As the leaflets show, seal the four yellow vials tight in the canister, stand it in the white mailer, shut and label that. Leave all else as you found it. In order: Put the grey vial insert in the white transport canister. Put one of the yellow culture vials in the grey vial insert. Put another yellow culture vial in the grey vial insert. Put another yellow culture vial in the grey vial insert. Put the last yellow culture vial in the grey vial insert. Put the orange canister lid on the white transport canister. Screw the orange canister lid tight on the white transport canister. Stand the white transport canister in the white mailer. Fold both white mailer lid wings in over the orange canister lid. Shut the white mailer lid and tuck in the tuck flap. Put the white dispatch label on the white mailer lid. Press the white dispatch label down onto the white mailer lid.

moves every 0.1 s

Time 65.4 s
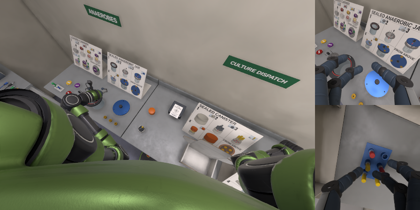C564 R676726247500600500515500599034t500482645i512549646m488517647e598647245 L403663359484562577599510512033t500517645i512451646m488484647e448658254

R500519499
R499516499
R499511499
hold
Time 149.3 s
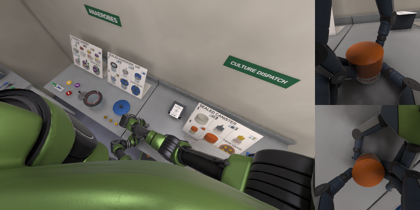C564 R467733312499600501400499492051t500466644i512535646m488534646e515644264 L467740310547534582582516446070t500534647i512425647m488468651e469653237

R501500498499576500500
R500500498499576500500
R500500498499576500500
R500499498498576500500
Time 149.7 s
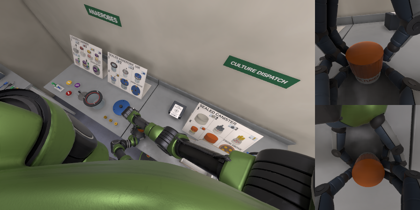C564 R467733311500600501424499565051t500466644i512535646m488534646e513639272 L467740310547534582583516446070t500534647i512425647m488467651e469653237

R500499499499576501500
R500500499499574501500
R500500499499567501500
R501499499499557501500
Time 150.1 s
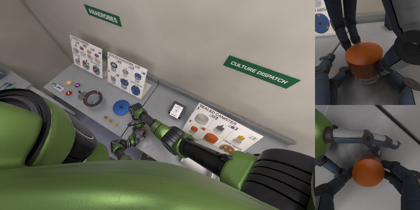C564 R467733311501600501483499599051t500466644i512535646m488534646e520643271 L467740311547534581582516446069t500533647i512425647m488467651e469654236

R501499499499539501500
R501500500500523501500
hold
hold
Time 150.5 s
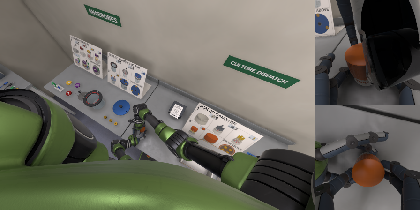C564 R467733311500600499524501597051t500466644i512535646m488534646e525646269 L467740311547534581582516445069t500532646i512425647m488467651e468654236

hold
hold
Lt500510500i500498498m500490500
Lt500524499m500481500
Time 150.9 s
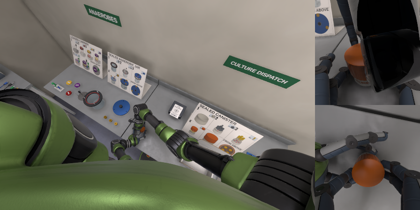C564 R467733311500600499526501597051t500466644i512535646m488534646e525646268 L467740311547534581582516445070t500533646i512425647m488466651e468654236

Lt500528499i500499498m500480499
Lt500517499i500502500m500486498
Lt500505499i500504501m500499498
Lt500497499i500506501m500504499
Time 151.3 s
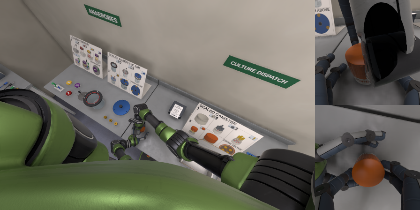C564 R467733311500600500526500597051t500466644i512535646m488534646e526646268 L467740311547534582583516446101t500555646i512426646m488448650e469654237

Lt500497499m500505500
Li500505500m500503500
Lt500499499i500505500m500502500
Lt500499499i500506500
hold
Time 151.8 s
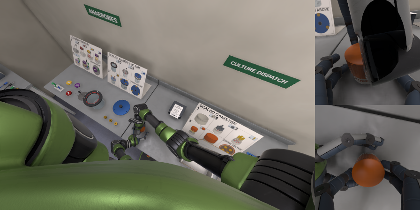C564 R467733311500600500526500597051t500466644i512535646m488534646e526646268 L467740310547534581583516446090t500552644i512437647m488453650e469654236

Lt500499499
Rt500526493i500477494m500478494
hold
R501497499 L500499497t500492502i500504500m500494497
R501488499 L495496489t500484502i500512500m500501497
R501477499500499500500 L489493480i500512500m500503497
R503470498503495501500 L485490473t500488500i500512500m500509499
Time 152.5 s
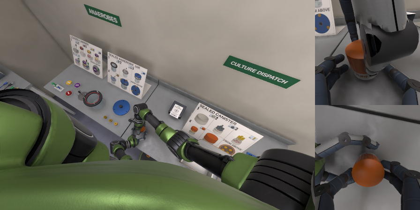C564 R467730311500600500526500597051t500466644i512535646m488534646e527647267 L466740308547534581582516446071t500539646i512447647m488453647e471653238

R507469495506491503500 L484489471t500488500i500512500m500512500
R513479491510486505500 L488490479499498500500t500493500i500512500m500512500
R519490486513484507500 L493493488497497500500t500495500i500512500m500512500
R525499481515482508500 L497495499496495500500t500497500i500512500m500512500
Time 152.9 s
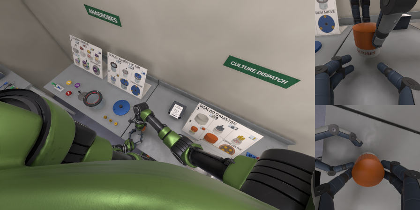C564 R469723310495600508515493599051t500466644i512535646m488534646e533651260 L461737301545535582583516447048t500529646i512460647m488466647e477652244

R530502477516481508500 L499497505496495500500t500497500i500512500m500505500
R534500473516480507500 L500498509496494500500i500511500m500505500
R538497470515479505500 L500498510496494499500t500494498i500503499m500504499
R542493466514478504500 L499497509496494499500t500499500i500503500m500503500
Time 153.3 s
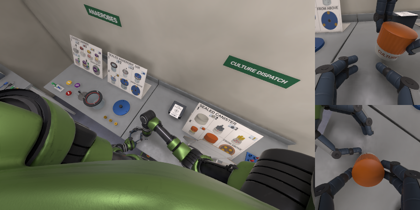C564 R479724303484596522496477597051t500466644i512535646m488533646e546657245 L460736304541539583586514451035t500525645i512472646m488474647e479651242

R545490463514478503500 L497496508496494499500t500497499i500503499m500503499
R548486460513477501500 L494495505496494499500t500494499i500507499m500505499
R549483459512477500500 L491495502496495499500t500502500i500502500m500499500
R551480457511476499500 L490495499496495499500t500504501i500500501m500498501
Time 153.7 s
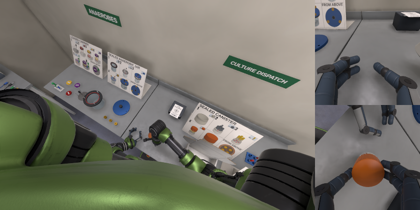C564 R492720292475592531474463589051t500466645i512535646m488533646e562658229 L459735306536542583589510456027t500521644i512476646m488478646e480651240

R553479457510476498500 L490495498497496499500
R554478456509475497500 L491496500497496499500
R556478456508475496500 L492498503497496499500
R556478457506475495500 L492499507496495499500
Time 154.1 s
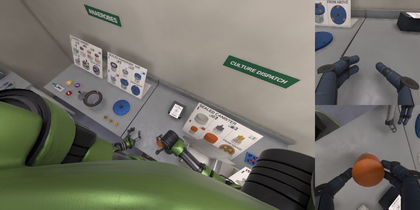C564 R508713279469589533451456575051t500466645i512535646m488533646e578652213 L456734306533545583591508460034t500526645i512475647m488475647e480651241

R557478458504475494500 L492499509496495499500
R557480460502475493500 L492498509496495499500
R556481462500475492500 L492497508496495499500
R555484465498476491500 L491497508496495499500
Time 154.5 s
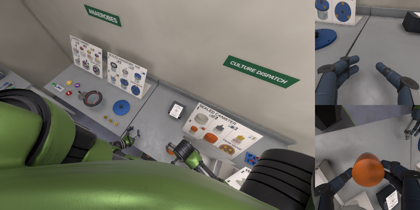C564 R526707266466590527430457557051t500466645i512535646m488533646e589643197 L453734309529548583593505464034t500526645i512475647m488475647e479651239

R553485469497476489500 L492497508497496499500
R551488474496477488500 L494498506498497500500
R549489479496477487500
R546491483495477486500 L498499501
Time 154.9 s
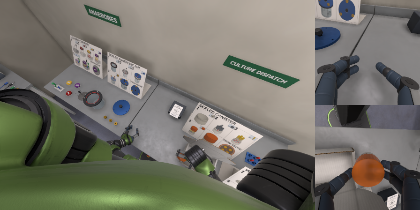C564 R542703257471595516414467539051t500466645i512535646m488533646e588635183 L451733311526550582594504467034t500526645i512475647m488475647e479651238

R545493487495477486500
R543494491496477486500
R542496494496478486500
R540498497497477486500
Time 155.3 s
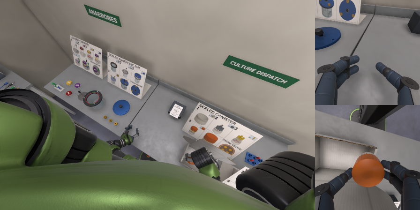C564 R556701254482598506403482518051t500466645i512535646m488533646e579631174 L451733311526551582595504468034t500526645i512475647m488475647e479651238

R538500499498477486500
R535504500498477487500
R532508502499478488500
R524513502499481491500
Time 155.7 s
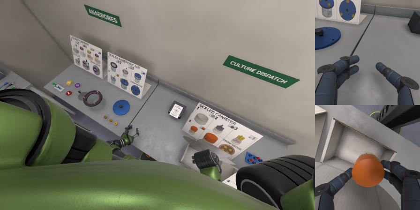C564 R566702253494600501400494497051t500466645i512535646m488533646e568629169 L451733311526551582595504468034t500526645i512475647m488475647e479650238

R517515502500485494500
R509512501500490496500
hold
hold
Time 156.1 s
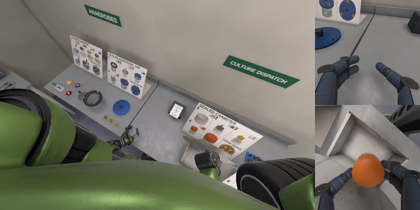C564 R572706254500600500402500482051t500466645i512535646m488533646e562629168 L451733311526551582595504468034t500526645i512475647m488475647e479650238

R501501500
hold
hold
hold
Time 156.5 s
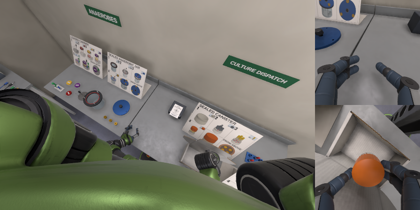C564 R572707254501600500402501480051t500466645i512535646m488533646e561629167 L451733311526551582595504468034t500526645i512475647m488475647e479651238

hold
hold
R499500501 L499501501
R498500502
hold
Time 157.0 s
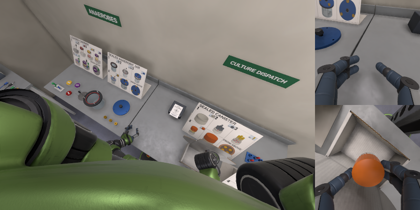C564 R572707254501600500402501480051t500466645i512535646m488533646e562629168 L451733311526550582595504468034t500526645i512475647m488475647e479651238

hold
hold
hold
R500509498500500501500
R501520497t500526494
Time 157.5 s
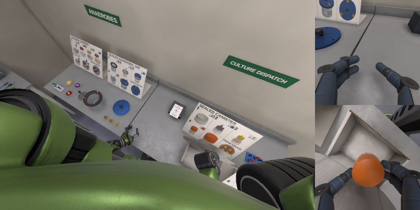C564 R572707254501600500402501480051t500466645i512535646m488533646e563629168 L451733311526551582595504468034t500526645i512475647m488475647e479651238

R501533497500500502500
R500541498
R500545499
R500545500
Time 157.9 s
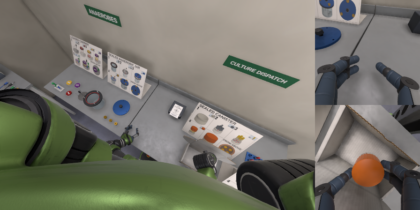C564 R572718253499600500402499480051t500465645i512534646m488533646e557631170 L451733311526551582595504468034t500526645i512475647m488475647e479651238

R500539500
R500532500
R500524500
R500518500
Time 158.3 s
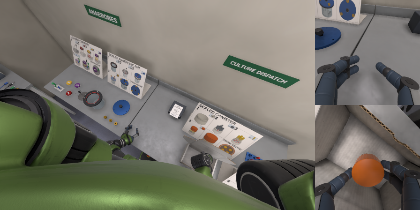C564 R572729253499600500402499480051t500465645i512534646m488533646e557634173 L451733311526551582595504468034t500526645i512475647m488475647e479651238

R499511500
hold
hold
hold
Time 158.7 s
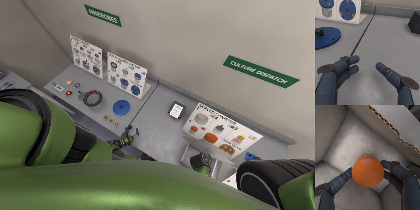C564 R572732253499600500402499480051t500465645i512534646m488533646e557635174 L451733311526551582595504468034t500526645i512475647m488475647e479651238

R500500500
hold
hold
Rt500520496i500483496m500483496
Rt500507499i500494499m500494499
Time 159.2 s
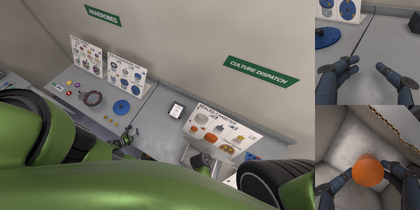C564 R572732253499600500402499480052t500465645i512535646m488533646e557635174 L451733311526550582595504468034t500526645i512475647m488475647e479651238

Rt500499500i500501500m500501500
Rt500498500i500502500m500502500
Rt500497500i500503500m500503500
Rt500496500i500504500m500504500
Rt500492500i500508500m500509500
Rt500494500i500506500m500507500
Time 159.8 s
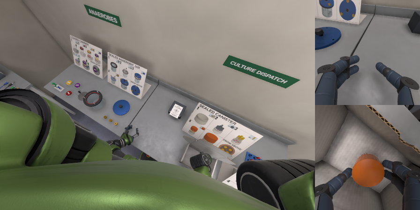C564 R572732253499600500402499480063t500459645i512540646m488539646e557635174 L451733311526551582595504468034t500526645i512475647m488475647e479651238

hold
Ri500501500m500501500
R500498500
R500490500
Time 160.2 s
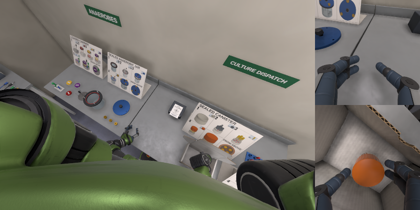C564 R572732253499600500402499480071t500456645i512544646m488543646e557635174 L451733311526551582595504468034t500526645i512475647m488475647e479651238

R500479500
R500468500
R500462500
R499464501
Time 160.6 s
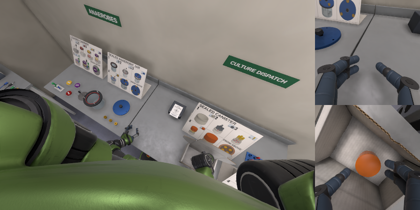C564 R572723253499600500402499480071t500456645i512544646m488543646e556633171 L451733311526550582595504468034t500526645i512475647m488475647e479651238

R499470500
R499481501
R500490500
hold
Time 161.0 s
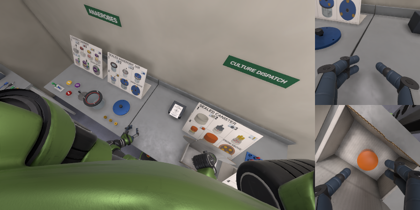C564 R572717253499600500402499480071t500456645i512544646m488543646e557631169 L451733311526550582595504468034t500526645i512475647m488475647e479651238

hold
hold
hold
B494499496
B485497489
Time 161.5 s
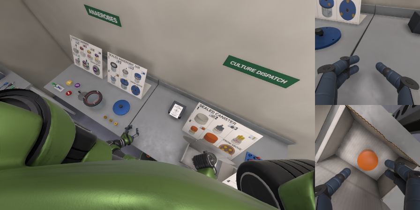C564 R572717253499600500402499480071t500456645i512544646m488543646e557631168 L451733311526551582595504468034t500526645i512475647m488475647e479651238

B473495481
B462493475
B452491468
B445490463
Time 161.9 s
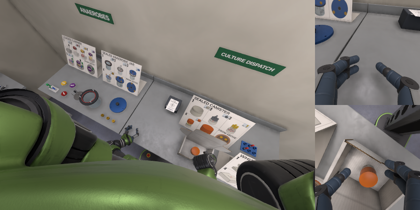C564 R572717252499600500402499480071t500456645i512544646m488543646e557630167 L451733310526551582595504468034t500526645i512475647m488475647e479650237

B439490458
B436490456
B434489454
B435489455
